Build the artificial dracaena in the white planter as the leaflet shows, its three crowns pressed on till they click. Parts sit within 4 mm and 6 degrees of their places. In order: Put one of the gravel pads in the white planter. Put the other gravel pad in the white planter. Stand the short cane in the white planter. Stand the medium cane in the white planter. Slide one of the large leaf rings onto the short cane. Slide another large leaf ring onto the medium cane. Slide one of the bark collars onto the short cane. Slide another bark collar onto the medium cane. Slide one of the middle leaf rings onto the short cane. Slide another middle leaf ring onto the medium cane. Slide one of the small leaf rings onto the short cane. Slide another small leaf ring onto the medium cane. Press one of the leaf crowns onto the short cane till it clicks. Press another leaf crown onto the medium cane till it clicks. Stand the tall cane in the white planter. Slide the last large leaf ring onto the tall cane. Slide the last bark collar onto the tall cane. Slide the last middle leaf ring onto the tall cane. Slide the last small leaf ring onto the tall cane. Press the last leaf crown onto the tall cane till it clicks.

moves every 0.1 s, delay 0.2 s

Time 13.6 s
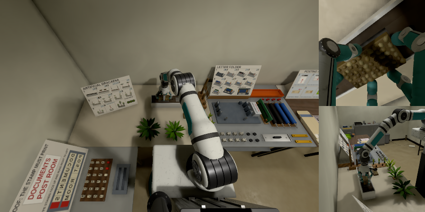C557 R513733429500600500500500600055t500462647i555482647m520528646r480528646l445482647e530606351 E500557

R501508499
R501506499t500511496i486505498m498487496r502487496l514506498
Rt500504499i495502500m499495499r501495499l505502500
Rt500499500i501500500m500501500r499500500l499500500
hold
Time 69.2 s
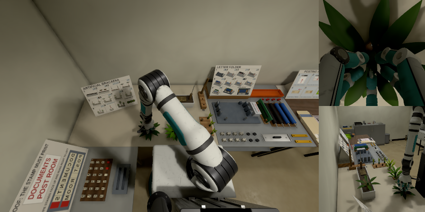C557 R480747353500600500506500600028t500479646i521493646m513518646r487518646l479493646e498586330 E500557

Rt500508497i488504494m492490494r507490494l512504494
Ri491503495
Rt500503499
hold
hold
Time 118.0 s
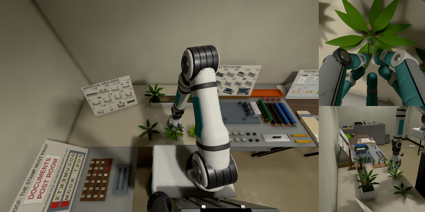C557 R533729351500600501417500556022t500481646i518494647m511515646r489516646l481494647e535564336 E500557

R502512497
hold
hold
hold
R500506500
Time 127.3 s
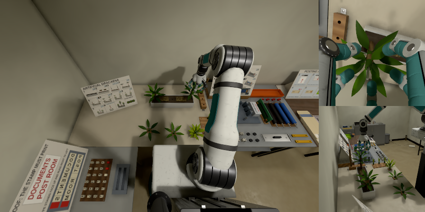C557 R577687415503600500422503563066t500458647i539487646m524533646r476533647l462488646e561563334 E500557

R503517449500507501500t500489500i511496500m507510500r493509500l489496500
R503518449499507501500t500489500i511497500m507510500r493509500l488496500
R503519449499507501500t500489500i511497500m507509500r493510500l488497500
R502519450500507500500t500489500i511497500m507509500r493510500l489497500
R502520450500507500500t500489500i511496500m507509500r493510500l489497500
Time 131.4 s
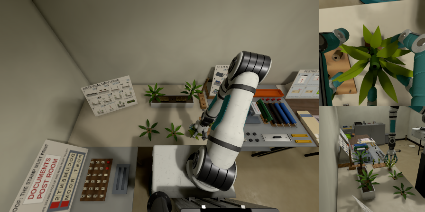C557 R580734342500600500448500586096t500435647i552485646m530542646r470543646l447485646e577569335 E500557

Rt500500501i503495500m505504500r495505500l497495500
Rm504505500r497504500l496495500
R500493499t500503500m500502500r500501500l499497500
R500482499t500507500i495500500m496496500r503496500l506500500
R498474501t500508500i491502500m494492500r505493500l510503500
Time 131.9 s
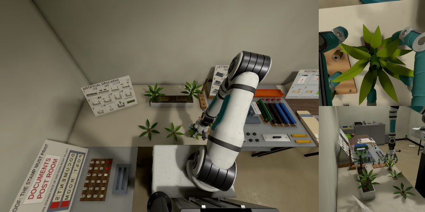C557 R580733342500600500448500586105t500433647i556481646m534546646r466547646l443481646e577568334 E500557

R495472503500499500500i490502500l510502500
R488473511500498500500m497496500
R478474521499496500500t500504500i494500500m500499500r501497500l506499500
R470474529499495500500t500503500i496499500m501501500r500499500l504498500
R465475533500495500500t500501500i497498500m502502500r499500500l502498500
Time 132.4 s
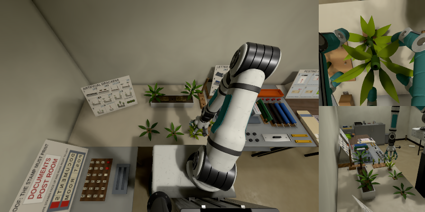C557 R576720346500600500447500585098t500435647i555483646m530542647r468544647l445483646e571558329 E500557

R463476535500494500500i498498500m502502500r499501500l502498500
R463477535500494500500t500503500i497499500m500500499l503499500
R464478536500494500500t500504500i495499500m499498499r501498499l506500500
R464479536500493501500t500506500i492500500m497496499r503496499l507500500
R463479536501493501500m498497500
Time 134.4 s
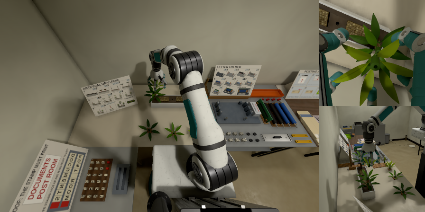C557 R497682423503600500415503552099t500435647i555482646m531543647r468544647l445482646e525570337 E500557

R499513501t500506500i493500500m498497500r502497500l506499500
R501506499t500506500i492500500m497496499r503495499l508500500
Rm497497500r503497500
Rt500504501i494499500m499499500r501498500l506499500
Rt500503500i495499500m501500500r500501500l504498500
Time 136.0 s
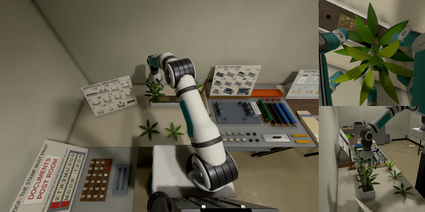C557 R494693427503600500414503551098t500435647i555482646m530543646r469544646l445483646e522581342 E500557

Rt500506500i495499500m498497500r502497500l506499500
R501500499t500508500i491500500m496494499r504494499l509500500
R501511499
R501522498t500504500i493499500m499498500r501499500l506499500
R501520498t500502500i496498500m501501500r499502500l503498500
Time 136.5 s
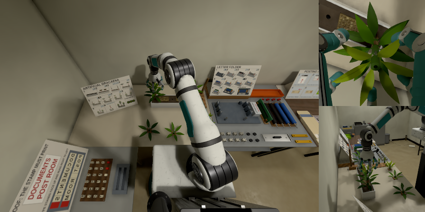C557 R494694427503600500414502551097t500436646i554482646m531542646r469543646l446483646e522582342 E500557

R501509499t500501500i498498500m501502500l502498500
Rt500501500i499500500m500501500r499500500l501499500
Rt500501500i499500500m499499500r500499500l501500500
Rt500500501i500500501m500499500l501500500
Rt500499500i500499500m501500500r500501500l500499500
Rt500499500i501499500m501501500l499499500
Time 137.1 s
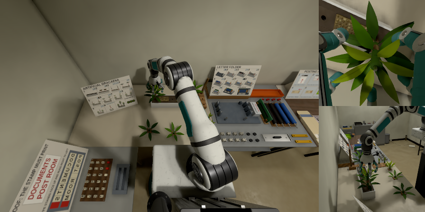C557 R494700427503600500414503551100t500434646i556483646m531543646r468544646l444483646e522586343 E500557

Rt500497500i502499500m502503500r498503500l497499500
Rt500494500i508497500m505507500r495507500l491497500
Rt500491499i512495499m509512500r491512500l487495500
Rt500490500i512496500m510514501r490513501l488495501
Rt500492500i509497500m508511500r492510500l492497500
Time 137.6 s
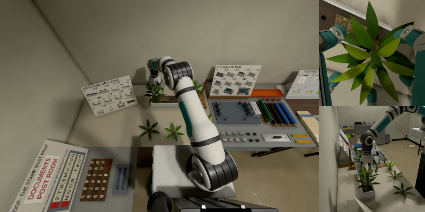C557 R494701427503600500414503551111t500429647i561480647m535548646r465549646l438481646e522586343 E500557

Rt500497500
Rt500501500m502503500
Rt500503500
Rt500503500
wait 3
R501487499
R502475498
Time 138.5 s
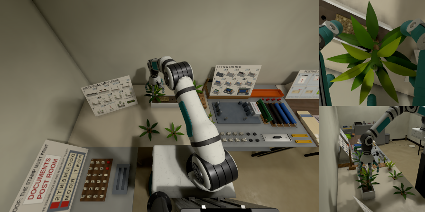C557 R494701427503600500414503551136t500423646i572477647m545562647r456561646l428477646e522586343 E500557

R505472495
R510477490
R520482480500501500500
R530486471
R538491464500501501500
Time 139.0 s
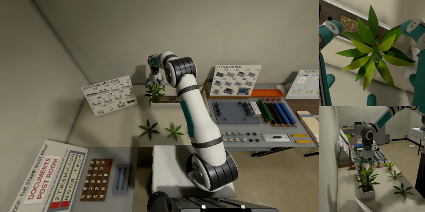C557 R496691425503600500414502551136t500424646i572477647m545562647r455561646l428477646e523578340 E500557

R540495461500502501500
R541500460
R540503460499502500500
R540507460499502500500
R541509461499502500500
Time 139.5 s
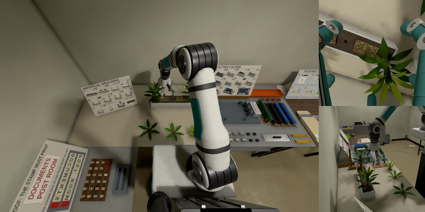C557 R514687407502600501415501553136t500424646i572477647m545562647r455561646l428477646e533559330 E500557

R540510461
R539512461500502500500
R539514462500502500500
R539516462500502500500
R539518462499502500500
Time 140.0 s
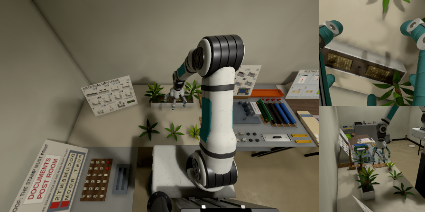C557 R535693386501600501417501556136t500424646i572477647m545562647r455561646l428477646e542550323 E500557

R538519463500502500500
R537521464500502500500
R537522464
R536524465500502500500
R535526465
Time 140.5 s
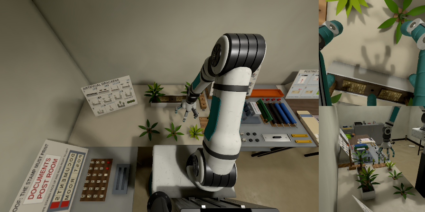C557 R556703367500600500419500559136t500424646i572477647m545562647r455561646l428477646e553549322 E500557

R535529466500502500500
R533531467
R529531471500501500500
R524530476500501500500
R514522485
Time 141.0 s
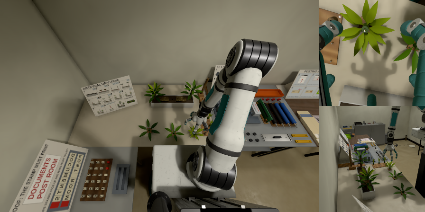C557 R574718349500600500421499561136t500424646i572477647m545561647r455561646l428477646e568556328 E500557

R505515493
R501511498500500500500
R501510498
hold
R500502498
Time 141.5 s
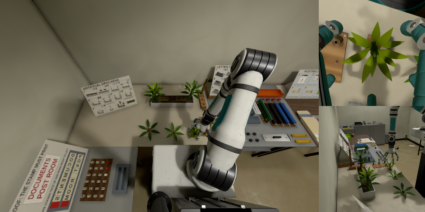C557 R581730343500600500422500562136t500424646i572477647m545561647r455561646l428477646e577567333 E500557

hold
hold
R500499500
hold
R500502500
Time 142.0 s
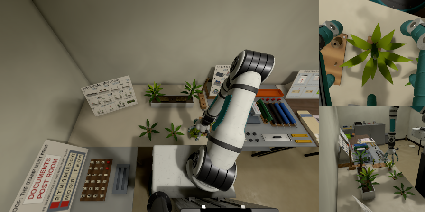C557 R581731342500600500422500562136t500424646i572477647m545561647r455561646l428477646e577567333 E500557

R499509500500500499500
R498514500
R499516499
R500515499
R500511499
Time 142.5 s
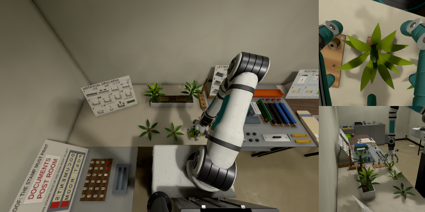C557 R580736343500600500422501562136t500424646i572477647m545561647r455561646l428477646e578571336 E500557

R500507499
hold
hold
hold
Rt500504500i497501500m499498500r502497500l504501500
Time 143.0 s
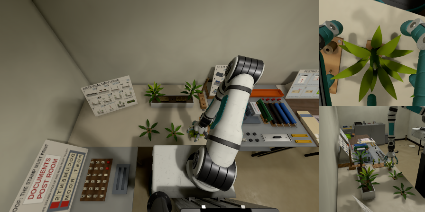C557 R581740343501600499422501562136t500424646i572477647m545561647r455561646l428477646e578576338 E500557

Rt500507500i494502500m497495500r504494500l507502500
Rt500510500i491503500m495493500r506492500l510503500
Rt500510500i490503500m494491500r507491500l510503500
Rt500507500i490503500m493491500r503496500l506502500
Rt500505500i495502500m497496500r503496500l505502500
Rt500492500i501500500m497496500r503496500l501500500
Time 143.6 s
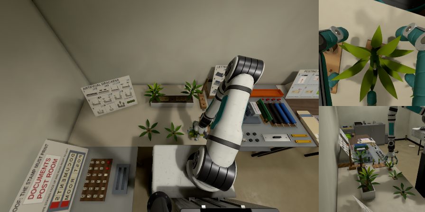C557 R581740343501600500422501562114t500435646i562480646m539553647r462552646l439480646e578576338 E500557

Rt500496500i496501500l505501500
Rt500502501i490502500m495493500r505493500l510503500
Rt500509500i485504499m493490499r507490499l514504499
hold
Rt500513500i486503499m493490499r507490499l514503499
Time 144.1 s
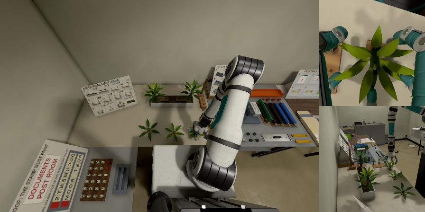C557 R581740342501600500422501562104t500433647i557483646m533546647r467545646l444483646e578576338 E500557

Rt500510500i492500500m497496500r503495500l508500500
Rt500507500i496497500m500499500r500498500l503498500
Rt500506500i499496500m503502500r498501500l499496500
Rt500505500i500495500m504503500r497502500l499495500
Rt500504500i500496500m504503500r497503500
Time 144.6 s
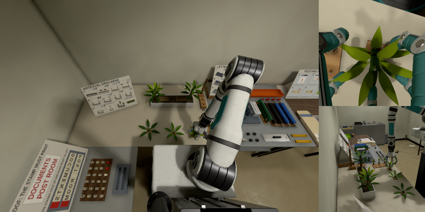C557 R580740342501600499422501562095t500434646i551486646m529541646r471541646l450486646e578576338 E500557

R500494500i501496500m501502500r499502500l499497500
R500483500m501502500r499501500
R500473499501500501500t500504500i500497500l499498500
R500468500t500504501
R500468502i498498500m499499500l501498500
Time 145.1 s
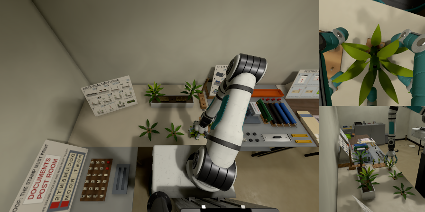C557 R580734342501600500422500562100t500434646i554484646m532544646r468544646l447484646e577570335 E500557

R500469506t500505501i497498500r501499500l503499500
R500469514t500506500i495499500m498497500r502498500l504499500
R499467525499499499500
R498466536499498499500i496498500m499499500
R498466541500497499500t500504500i498497500m500501500r500501500l502498500
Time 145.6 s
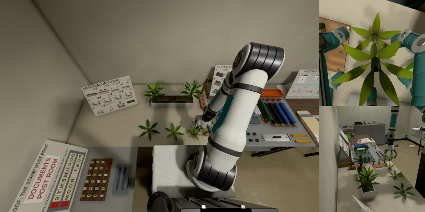C557 R580719347500600500422500562098t500435646i553484646m531543646r469543646l447484646e573558328 E500557

R498468543500497499500t500503500m501502500r499502500l501497500
R499469543i499497500
R499470544499498500500t500503500l500498500
R498470544500497500500m501501500
R498470545500497499500i498498500r500499500l502498500
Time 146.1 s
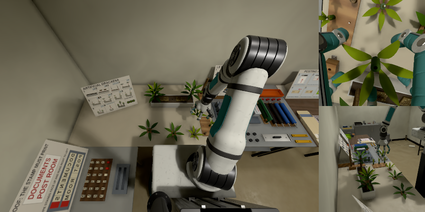C557 R579702370502600499419502559099t500435646i554484646m531543646r469544646l447484646e565550322 E500557

R499471545500497499500t500504500i497498500m500499500
R499472545t500505500m499499500r501498500l503499500
R498473546500498500500
R498473546500497499500t500504500r500499500
R499474546i498498500m501500500r500501500l502498500
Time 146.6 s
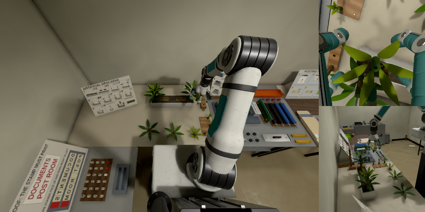C557 R578685397504600499416504554098t500435646i554484646m531543646r469543646l447484646e561552325 E500557

R499476546501498500500t500503500m501501500r499501500l501498500
R499478546501498500500i499498500
R499484541500498500500r499501500l500498500
R499493532t500502500m501501500
R499502520501499499500
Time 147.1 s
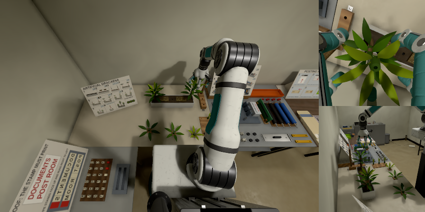C557 R577674420505600499414505551100t500435646i554484646m532544646r468543646l447484646e560559332 E500557

R500511509t500503500l501498500
R500513501t500504501i497498500m499499500r501499500l503498500
R501507499t500505501m498498500r501498500
hold
Rt500505500i496498500r501498500l504499500
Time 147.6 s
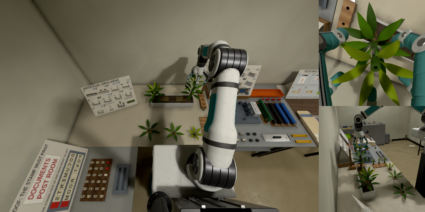C557 R577677428505600499413505550100t500434646i554484646m532544646r468544646l447484646e560568338 E500557

Rr501499500l503499500
R502502498t500504500i497498500m501501500r500501500l502498500
R505507497499501500500t500503500i498498500r499502500l501498500
R506511497498501499500i499498500
R503510498m501501500l501498500
R501507499i498498500
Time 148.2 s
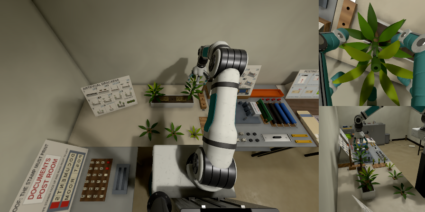C557 R578679427505600499414505550098t500435646i554484646m531543646r469543646l447484646e561569339 E500557

R500506498t500504500i497498500m500499500r501499500l502498500
R500506498i496498500m499499500r501498500l503498500
Rt500505500
Rt500504500
Ri498498500r500501500l502498500
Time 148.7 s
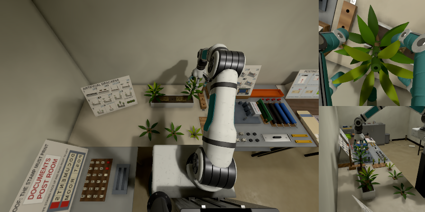C557 R578683427506600497414507550099t500435646i554484646m532543646r469543646l447484646e561571340 E500557

Rt500503500m501501500r499501500
R501505499t500502500i499498500l501498500
R501517499501500501500m501502500r499501500l500498500
R500522498i499498500r499501500
R500515498t500504500i498498500m499500500r501500500l502498500
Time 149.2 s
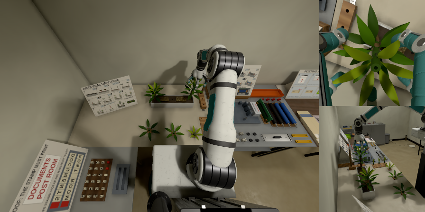C557 R578686427506600498414507550099t500434646i554484646m532544646r468543646l447484646e561572341 E500557

R500505499t500502500i499499500m500499500r501500500l501499500
Rt500501500i499500500r500499500l501500500
Rt500499500i501500500m501500500r499500500l499500500
Rt500499500i501499500m501501500r499501500
Rt500499500i502499500m501502500r499502500l498499500
Rt500499500i502499500m501502500r499502500
Rt500495500i505497500m503504500r497504500l495498500
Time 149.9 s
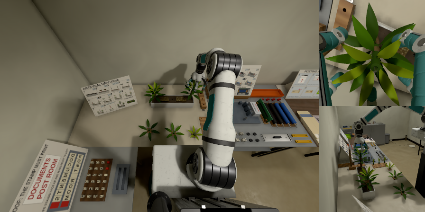C557 R578691427506600498414506551101t500433646i555485646m532544646r468544646l446484646e561575342 E500557

Rt500492500i511495500m507509500r493509500l490495500
Rt500491500i512494500m509513500r491513500l487494500
Rt500492500i512495500m509513500r491513500l487495500
Rl492497500
Rt500499501
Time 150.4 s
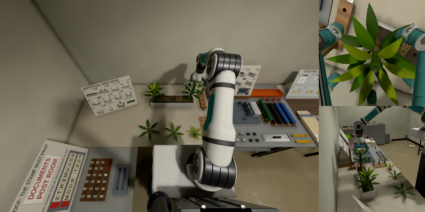C557 R578691427506600498414506551121t500425646i565480647m539553647r462553647l436480646e561575342 E500557

Rt500502500
Rt500503500r499501500
Rt500503500
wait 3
R501487498
R501476498t500502500i498500500m499499500r501499500l502500500
R502471497t500505500i495501500m497496500r503496500l505501500
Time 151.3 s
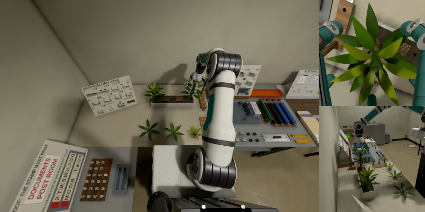C557 R578691427506600498414506551136t500424647i572477647m544561647r455562647l428477647e561575342 E500557

R506474493500501500500t500508500i492502500m495493500r505493500l508502500
R515479483500503501500t500510500i490503500m494491500r506491500l510503500
R525485472500504501500t500508500i489504500m494491500r506491500l511504500
R533493464500504501500t500506500i489504500m493491500r506491500l511504500
R536499461500504501500t500505500i489504500m493491500r507491500l511504500
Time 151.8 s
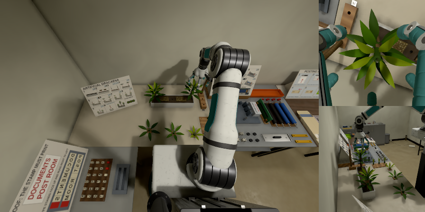C557 R581679424505600498415505552120t500432647i564479647m540555647r460555647l436479646e562566337 E500557

R536506460500505501500t500506500i489503500m493491500r507491500l511503500
R535511461500505501500t500507500i489503500m493491500r507491500l511503500
R533518462500505501500t500508500i489503500m493491500r507490500l511504500
R531525465500505501500t500509500i489504500m493490500r507490500l511504500
R528532469500505500500t500510500i489504500m493490500r507490500l511504500
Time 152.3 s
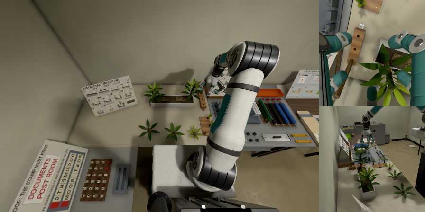C557 R599680404503600499419503559091t500442647i548484647m530541647r470542647l452484647e571557327 E500557

R525537472500506500500t500510500i495502500m497496500r503496500l505501500
R520543477501506501500t500511500i495502500m497496500r503496500l504501500
R516546481501505501500t500511500
R512549486500505500500t500506498i489504497m493490497r507490497l511504497
R509550490500505500500t500501500i499500500m499499500r501499500l501500500
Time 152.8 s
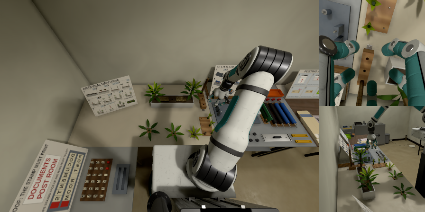C557 R614698389501600499426501567063t500458647i536489647m522531647r478531647l465488647e581561327 E500557

R505551493501504500500t500501500i500499500m500499500r501500500l500500501
R503549495501504500500t500501501i504498501m503503501r498503501l496499501
R501540496
R501529498501501500500
R500514499
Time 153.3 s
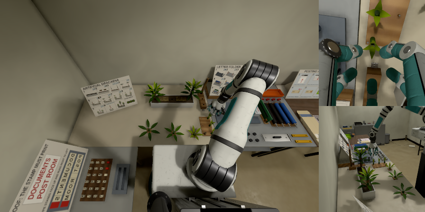C557 R618726384500600499432500573052t500464646i532489646m520527646r481527646l468489647e589579334 E500557

R499504499
hold
hold
hold
hold
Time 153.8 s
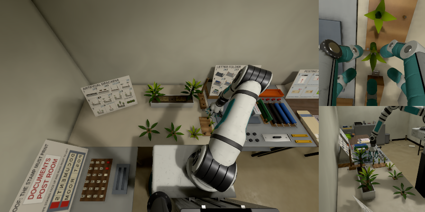C557 R618734383500600500432500574053t500465647i533489646m521528646r480528646l467489646e591585336 E500557

hold
R499499499
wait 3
R498513500500501500500
R497527500t500502500i499501500m499499500r500499500l501500500
R497530499t500505500i496502500m497496500r503496500l505501500
R499524499t500508500i493503500m495494500r505493500l508502500
R500522498t500510500i490503500m494492500r506492500l510503500
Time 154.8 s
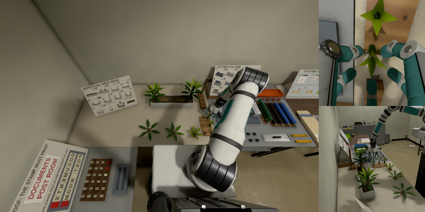C557 R617740384499600500433500574053t500465647i533489646m521528646r480528646l467489646e591590338 E500557

R500522498t500505500i496501500m497496500r503496500l504502500
R500517499t500505500i496501500m497496500r503496500l505502500
R500509500t500502499i498501499m499498499r501498499l502501499
R500503499t500505498i493502497m496494497r504494497l507502497
Rt500501500i498501500m499498500r501499500l502501500
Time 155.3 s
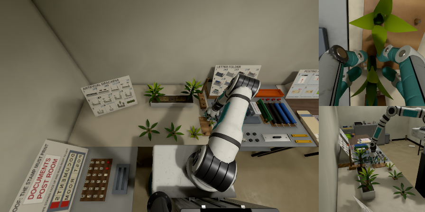C557 R617752383499600500433500574034t500476647i525492646m515520647r485520647l476492647e592601340 E500557

Rt500501500i499500500m499499500r501499500l501500500
Rt500503498i496501498m497496498r503496498l505501498
Rt500501501i500500501m499500501r500499501l501500501
Rt500504501i497501501m498498501r502498501l503501501
Rt500506502i495502502m497496502r503496502l505502502
